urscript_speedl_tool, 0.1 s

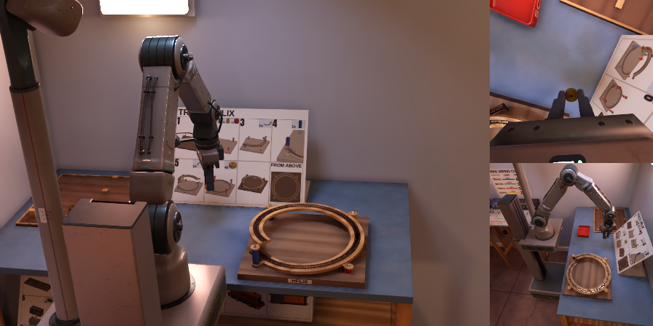R -147 915 1764, -1 100 0, -22 0 97, 23. Base. Camera 1039, -2 44 90, 100 5 0

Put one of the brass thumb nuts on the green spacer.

speedl(in_tool([-0.237, -0.135, 0.004, -0.07, 0.05, -0.55]), a=5)
rq_move(255)
set_base([0.000, 0.000, 0.00])
